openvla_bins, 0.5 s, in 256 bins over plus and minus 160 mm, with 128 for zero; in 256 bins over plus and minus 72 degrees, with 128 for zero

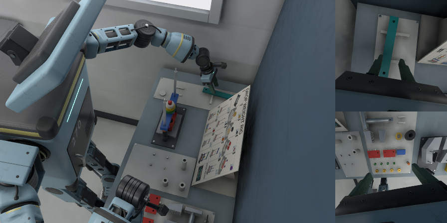R -93 334 902, -1 58 81, -9 81 -58, 110. L 249 -125 1462, 39 66 64, -37 75 -54, 44. Base. Camera 1182, 1 -58 -81

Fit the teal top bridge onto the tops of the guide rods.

128 128 128 128 128 128 255 136 130 140 127 130 126 102 128 128 128
